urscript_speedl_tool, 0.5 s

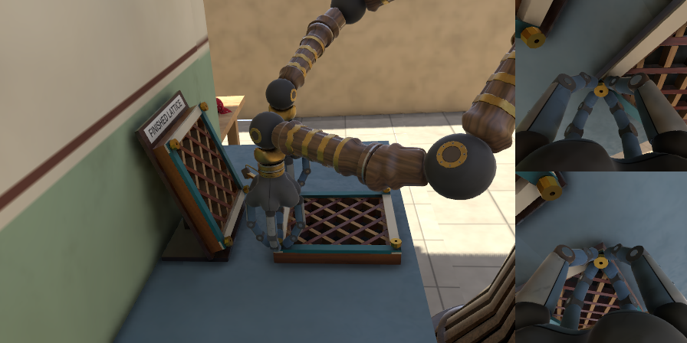R 31 652 1283, 0 100 0, 99 0 12, 22, tips 0 -21 180, 21 0 180, 1 21 181, -21 0 180. L -11 652 1009, 0 100 0, 17 0 99, 23, tips 0 22 180, 21 0 180, 0 -21 180, -21 0 180. Base. Camera 713, -4 42 91, 100 9 0

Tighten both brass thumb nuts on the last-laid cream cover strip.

speedl(in_tool([0.000, 0.000, 0.000, 0.00, -0.01, 1.07]), a=5) # right
rq_move(249) # right
set_thumb([0.000, 0.017, -0.011]) # right
set_index([-0.024, 0.000, -0.016]) # right
set_middle([-0.001, -0.028, -0.017]) # right
set_ring([0.022, -0.002, -0.016]) # right
speedl(in_tool([0.001, 0.001, -0.001, -0.01, 0.00, 1.07]), a=5) # left
rq_move(248) # left
set_thumb([0.000, -0.016, -0.007]) # left
set_index([-0.019, 0.000, -0.013]) # left
set_middle([0.000, 0.018, -0.011]) # left
set_ring([0.021, 0.000, -0.012]) # left
set_base([0.000, 0.000, 0.000])
